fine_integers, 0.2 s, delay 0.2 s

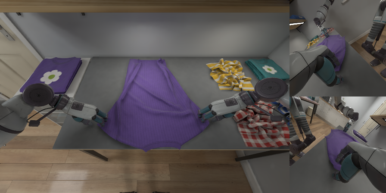R 460 -329 824, -1 11 -99, 1 99 11, 40, tips 21 28 153, 30 88 155, 6 88 154. L 438 243 824, -2 -11 -99, 0 99 -11, 41, tips 22 -27 153, 30 -88 155, 6 -88 155. Base. Head 0 54. Camera 213 0 1366, 58 0 -81, 0 -100 0
45959,-32856,82415,-74,-31297,-1784,3962,2121,2810,15326,3023,8818,15492,593,8806,15450,43849,24330,82414,-75,-31210,1740,4135,2177,-2655,15332,2983,-8829,15458,568,-8830,15476,0,0,0,0,9479

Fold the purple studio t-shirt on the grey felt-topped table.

45984,-32328,82080,-80,-31281,-1917,2790,2121,3307,15323,3021,8010,15496,594,8181,15449,43948,23672,82033,-70,-31204,1945,2893,2176,-3254,15333,2981,-8202,15459,569,-8085,15478,-5,-3,-1,0,9467
